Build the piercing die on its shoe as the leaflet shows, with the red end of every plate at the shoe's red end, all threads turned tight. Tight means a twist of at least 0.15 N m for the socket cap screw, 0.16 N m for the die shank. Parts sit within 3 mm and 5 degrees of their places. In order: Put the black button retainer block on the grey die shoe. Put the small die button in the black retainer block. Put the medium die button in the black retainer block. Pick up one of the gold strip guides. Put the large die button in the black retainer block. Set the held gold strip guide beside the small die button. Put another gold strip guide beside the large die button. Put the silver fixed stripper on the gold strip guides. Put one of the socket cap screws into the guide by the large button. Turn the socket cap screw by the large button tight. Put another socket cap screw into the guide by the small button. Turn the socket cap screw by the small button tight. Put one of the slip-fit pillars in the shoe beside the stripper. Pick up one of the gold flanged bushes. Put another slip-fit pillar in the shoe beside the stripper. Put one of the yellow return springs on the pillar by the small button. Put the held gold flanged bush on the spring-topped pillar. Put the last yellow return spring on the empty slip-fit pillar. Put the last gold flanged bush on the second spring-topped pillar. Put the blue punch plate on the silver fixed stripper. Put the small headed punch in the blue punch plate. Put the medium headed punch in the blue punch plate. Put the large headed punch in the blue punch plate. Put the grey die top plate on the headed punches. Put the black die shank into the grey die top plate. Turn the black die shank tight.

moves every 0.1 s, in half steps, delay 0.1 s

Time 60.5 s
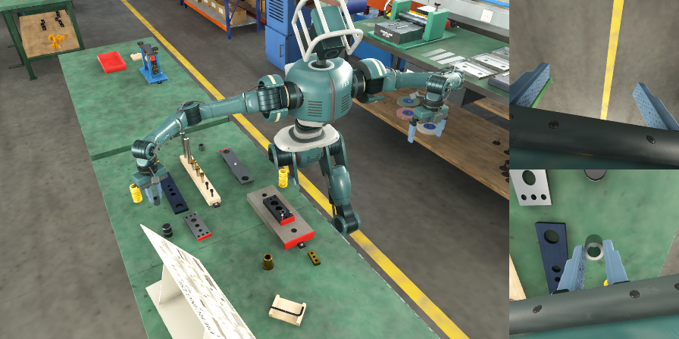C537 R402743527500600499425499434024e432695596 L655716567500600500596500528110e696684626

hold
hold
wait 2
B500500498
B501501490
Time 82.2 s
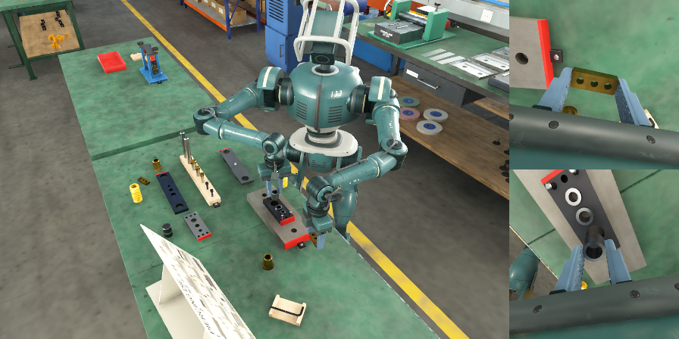C537 R511746530500600499402500480028e450692574 L541748472500600500531500405056e605693513

hold
R498512500
R498524498
R498528498
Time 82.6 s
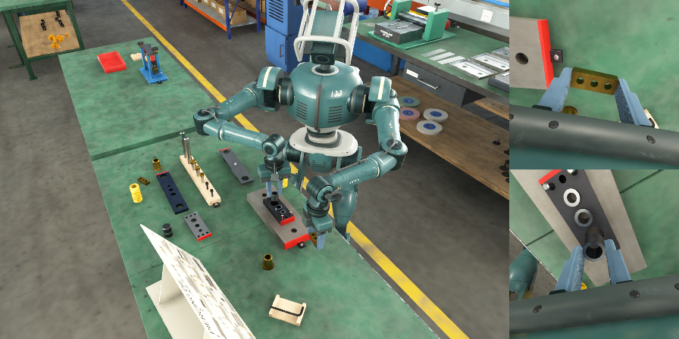C537 R511748530500600500402500480028e450692574 L541748472500600500531500405056e605693513

R500524500
R500518502502500500500
R500512500
R500506500
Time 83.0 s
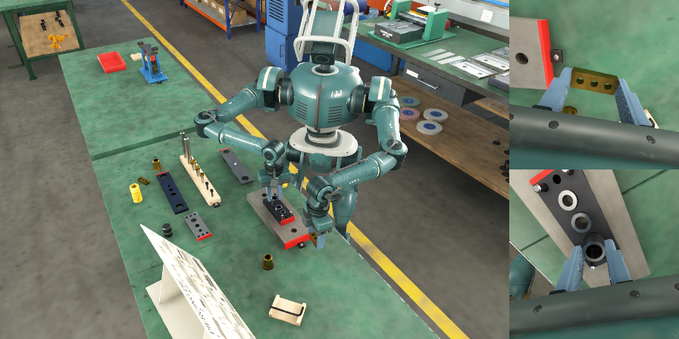C537 R511753530500600501402500480028e450695575 L541748472500600500531500405056e605693513

R500502500
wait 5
R500502498
hold
R500500496
R500500498
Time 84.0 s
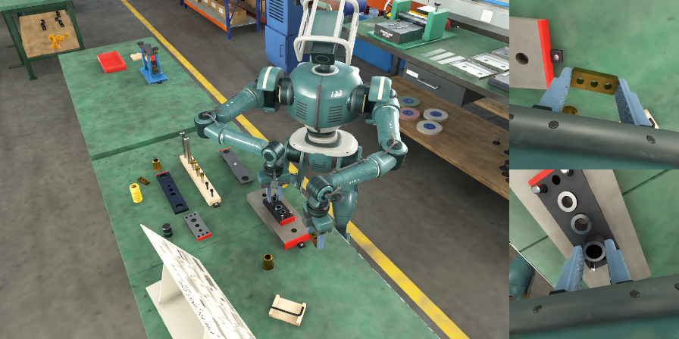C537 R511753530500600501402500480028e451696575 L541748472500600500531500405056e605693513

hold
R500502500
R500504500
hold
hold
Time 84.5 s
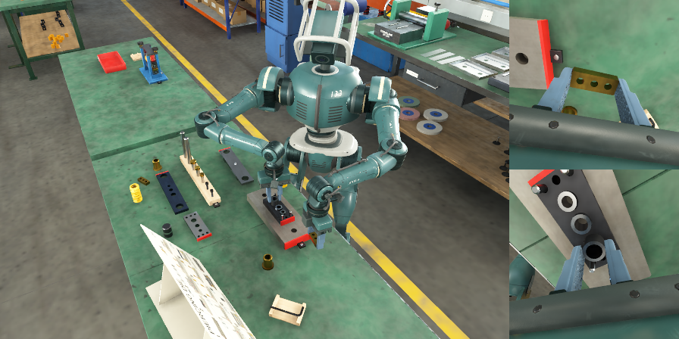C537 R511753530500600501402500480028e451696575 L541748472500600500531500405056e605693513

hold
R498508500
R498512500
R498512500
hold
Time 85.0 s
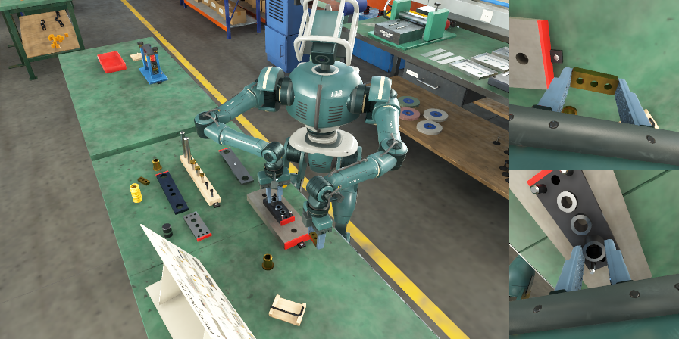C537 R511754530500600500402500480028e451696575 L541748472500600500531500405056e605693513

R498508500500500500500
hold
hold
R498504500
R498502500500500500510
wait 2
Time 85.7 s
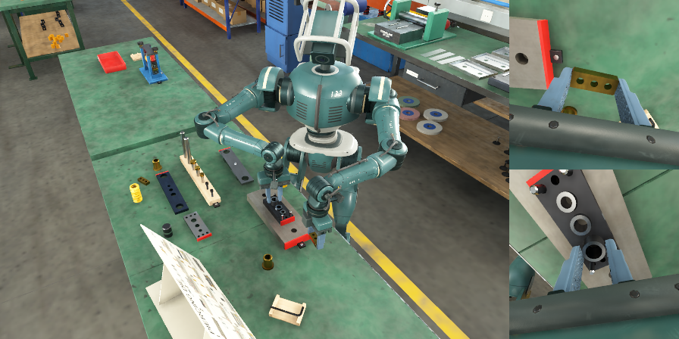C537 R510754530500600500402500480038e450696575 L541748472500600500531500405056e605693513

hold
R500498500
R500490500
R500484502
R500488502
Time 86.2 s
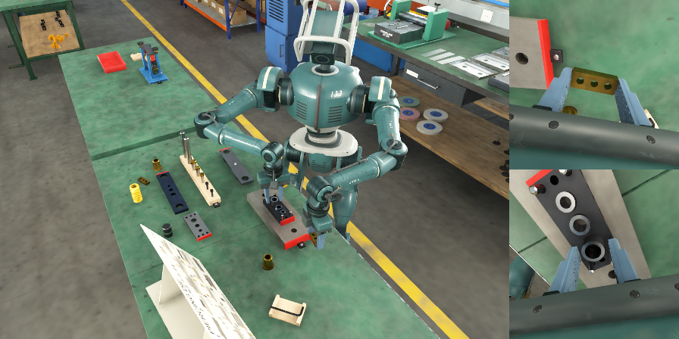C537 R510753530500600500402500480038e450695575 L541748472500600500531500405056e605693513

hold
hold
R500500500500500500476
hold
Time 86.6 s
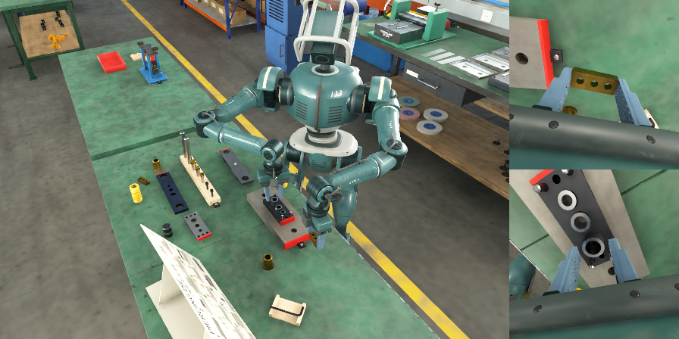C537 R510752530500600500402500480038e450695575 L541748472500600500531500405056e605693513

hold
hold
hold
hold
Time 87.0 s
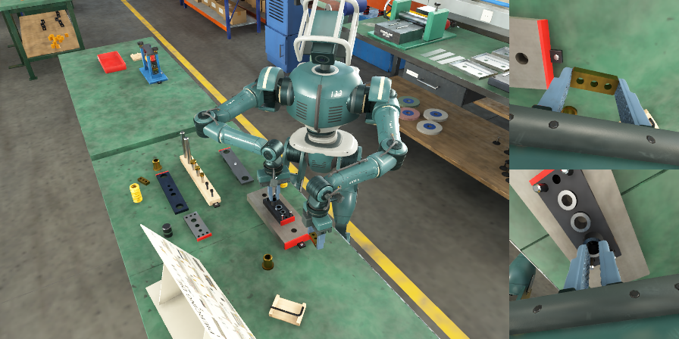C537 R510752530500600500402500480014e450695575 L541748472500600500531500405056e605693513

hold
R500508500
R500516500
R500518502
R500526502
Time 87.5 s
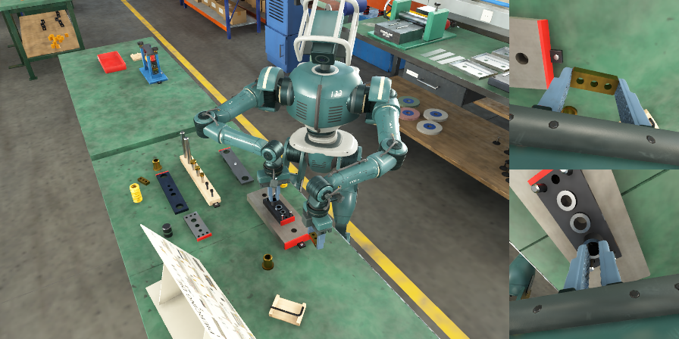C537 R510753530500600500402500480014e450696575 L541748472500600500531500405056e605693513

R498530502
R498532502
R496530502
R496534502
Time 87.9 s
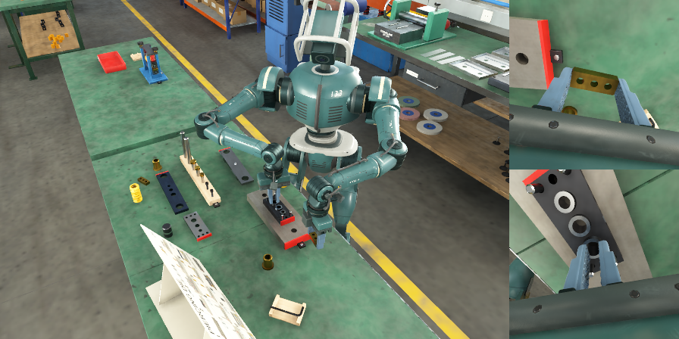C537 R510756530500600499402500480014e450697575 L542748473500600500531500405056e605693513

hold
R496536502
Re502506500
hold
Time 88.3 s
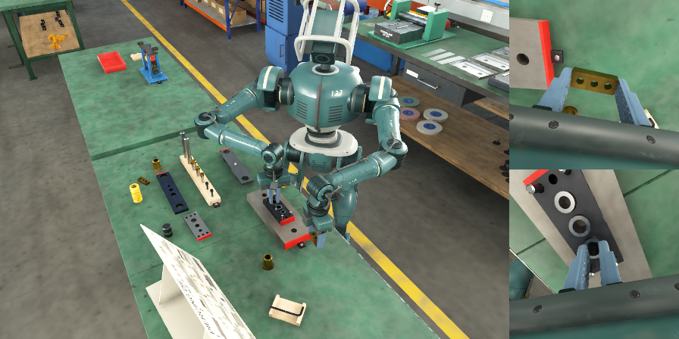C537 R510756530500600499402500480014e450697575 L542748473500600500531500405056e605693513

hold
hold
R498518502
R500504500
R500498500
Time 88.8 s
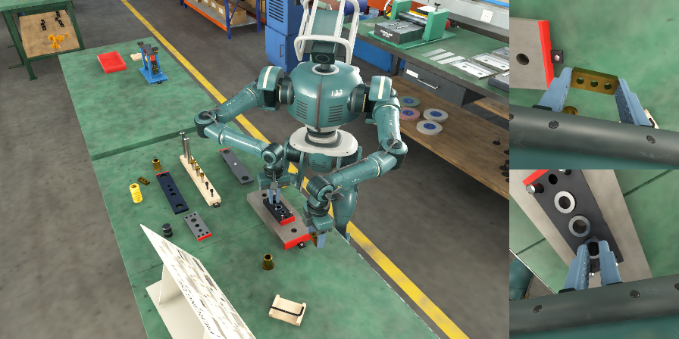C537 R510756530500600499402500480014e450696575 L542748473500600500531500405056e605693513

R500496500500500500523
R500496500
hold
hold
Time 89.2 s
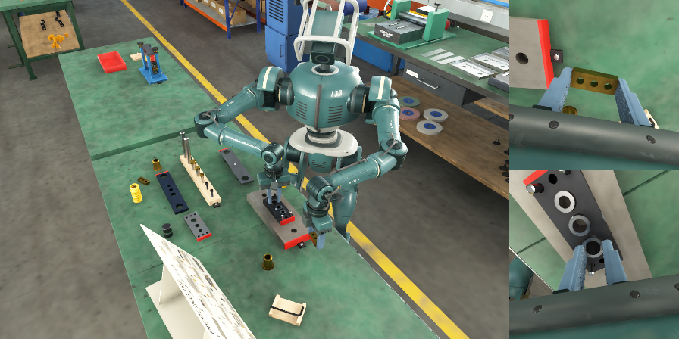C537 R510755530500600500402500480032e450696575 L541748472500600500531500405056e605693513

hold
hold
hold
R500510500
R500518500500500500463
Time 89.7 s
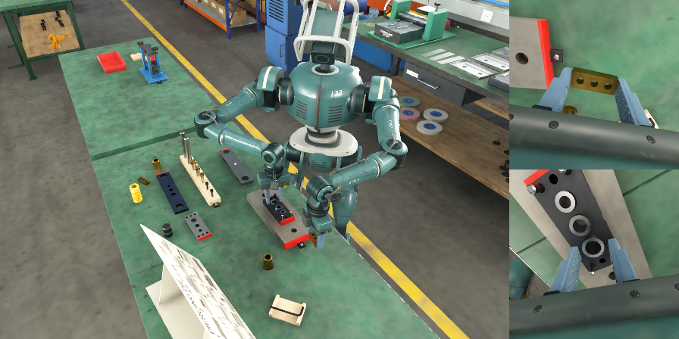C537 R510755530500600500402500480037e450696575 L541748472500600500531500405056e605693513

R500514500
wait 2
R498502500 L500500500
R498500500
R498498500
hold
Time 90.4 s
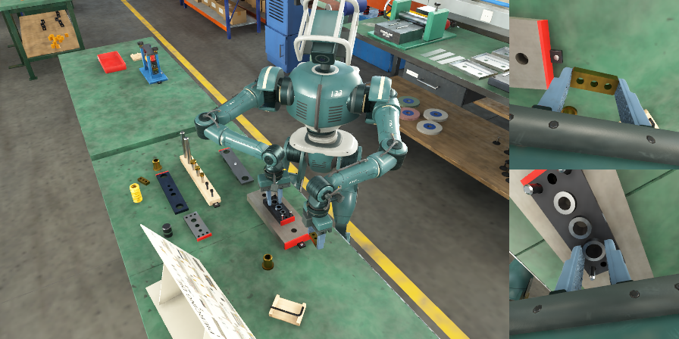C537 R511757530500600500402500480028e451697575 L542748472500600500531500405056e605693513

R498496500
hold
hold
R500500500
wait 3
R500500500500500500511
hold
hold
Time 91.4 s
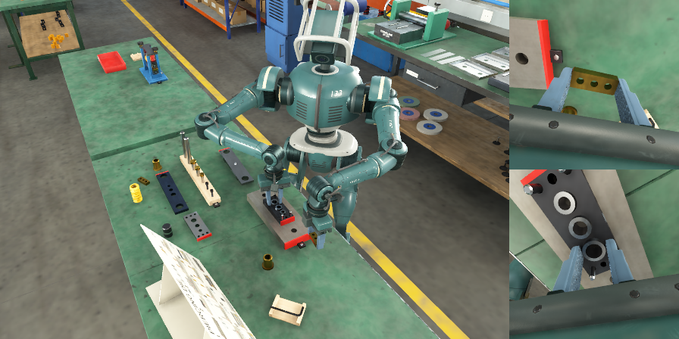C537 R511757530500600500402500480036e451697575 L541748472500600500531500405056e605693513

hold
R498492500
R496470500
R486452505500504500539 L498498504500494500500
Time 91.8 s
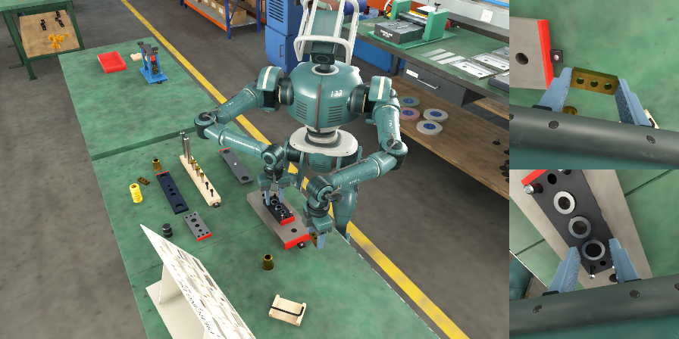C537 R510756530500600500402500480039e450696575 L541748472500600500531500405056e605693513

R461444516500508500500 L493496513500484500500
R432450527500512500500 L486494525500468500500
R405468538500516500500 L476492543500448500500
R390486545500520500500 L469492555500430500500
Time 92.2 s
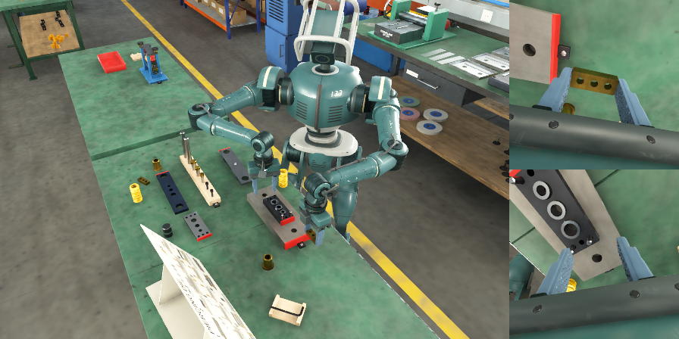C537 R496744536500600500401500489067e441690587 L538747478500600500554500416056e605693513

R382500548502522500500 L464490564500418498500
R382508548502522500500 L463488570500414500500e486500501
R382512546500522500500 L463488570500412500500e488498503
R382512546500520502500 L465488568500410500500e480502504
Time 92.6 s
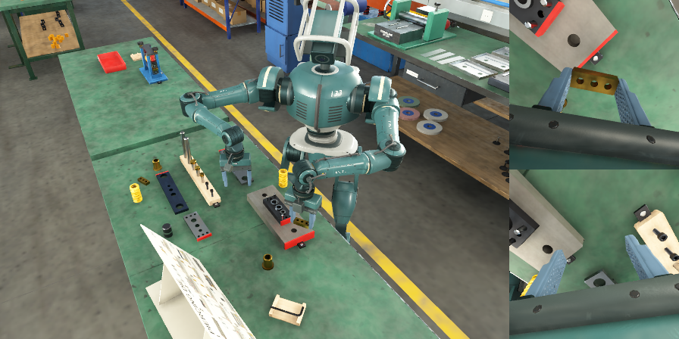C537 R473745545501600500400501504078e434690605 L531745491500600500590500457056e603694513

R382510548500520502500 L463490568502410500500e475508507
R382510548500522500500 L464496566502414500500e471506507
R382512546500522500500 L466504562500422500500
R382512546500522502500 L475516549500436500500
